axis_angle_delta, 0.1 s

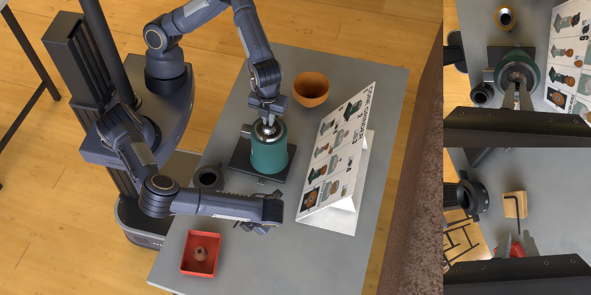R 469 -319 75, -47 17 -87, 82 -28 -50, 24. L 493 -40 243, 0 0 -100, 99 -14 0, 9. Base. Camera 714 -918 1503, -22 50 -84, 96 28 -9

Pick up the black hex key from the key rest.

right position: -1.0 0.3 -2.0; rotation: -0.32 -0.51 0.80 0.6
left position: 0.0 0.1 -0.2; rotation: 0.01 0.02 -1.00 27.8; gripper: 0.0
base: 0.0 0.0 0.0
